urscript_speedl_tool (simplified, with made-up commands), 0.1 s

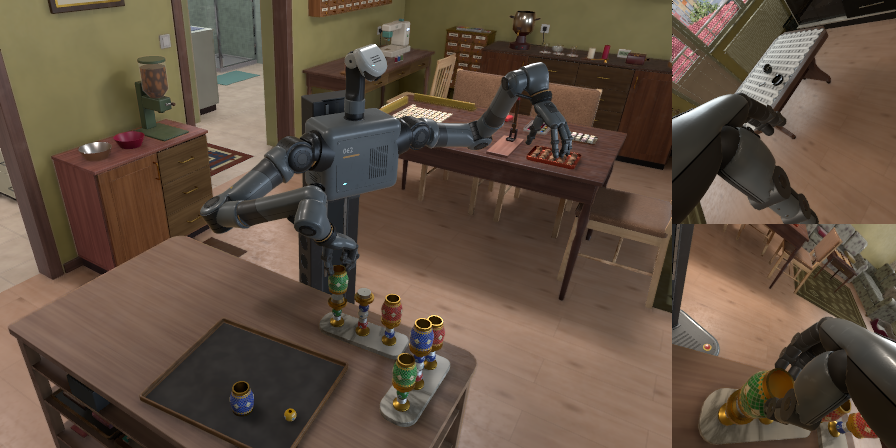R 21 810 1207, 0 100 0, 80 0 60, 32, tips 17 22 124, 26 71 124, 6 70 125, -14 43 56. L 653 571 1534, 0 100 0, -49 0 87, 96, tips 17 13 122, 29 -106 123, 6 -107 125, -18 -107 121. Camera 1020, 1 49 87, 100 -2 0

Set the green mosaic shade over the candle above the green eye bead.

right: speedl(in_tool([0.004, -0.001, 0.009, 0.00, 0.00, 0.00]), a=5)
right: rq_move(207)
right: set_thumb([0.000, 0.000, 0.000])
right: set_index([0.000, 0.000, 0.000])
right: set_middle([0.000, 0.000, 0.000])
right: set_ring([0.000, 0.000, 0.000])
left: speedl(in_tool([0.000, 0.000, 0.000, 0.00, 0.00, 0.00]), a=5)
left: rq_move(0)
left: set_thumb([0.000, 0.000, 0.000])
left: set_index([0.000, 0.000, 0.000])
left: set_middle([0.000, 0.000, 0.000])
left: set_ring([0.000, 0.000, 0.000])
